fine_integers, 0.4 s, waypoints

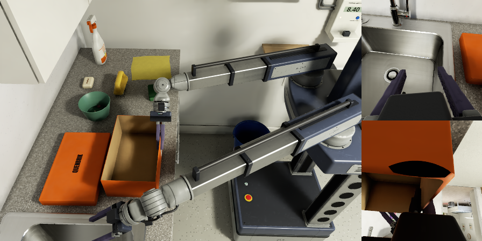R 713 216 87, 1 75 -66, -100 0 0, 2. L 889 554 104, 80 12 -59, 21 -97 8, 60. Camera 620 862 945, 1 -68 -74, -100 -2 1
71255,21640,8735,-17117,17173,7733,250,88910,55404,10416,-27552,-3518,-14184,6025

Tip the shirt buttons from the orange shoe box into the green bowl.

71199,21618,8749,-17119,17182,7727,3250,88887,55393,10503,-27547,-3522,-14185,6025
